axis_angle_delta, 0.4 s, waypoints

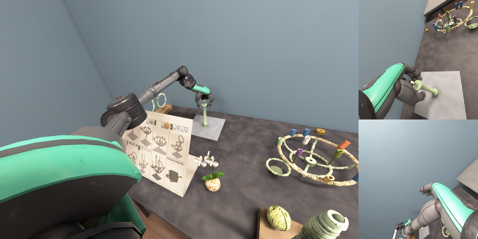R 471 -223 535, 12 99 4, 99 -12 -5, 96, tips 15 -12 123, 21 106 124, 4 106 125, -13 107 122, -28 104 102. L 633 472 152, 0 -1 -100, -80 59 -1, 30, tips 15 -24 125, 24 -69 126, 7 -69 126, -10 -41 65, -22 -39 59. Base. Head 48 28. Camera 152 68 522, 48 66 -57, 73 -67 -15

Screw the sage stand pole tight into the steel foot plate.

right position: 0.0 0.0 0.0
left position: 0.0 0.0 0.0; rotation: 0.01 0.02 1.00 19.4; gripper: 3.1; thumb: 0.0 0.0 0.0; index: 0.0 0.0 0.0; middle: 0.0 0.0 0.0; ring: 0.0 0.0 0.0; little: 0.0 0.0 0.0
base: 0.0 0.0 0.0
head: -0.1 0.0
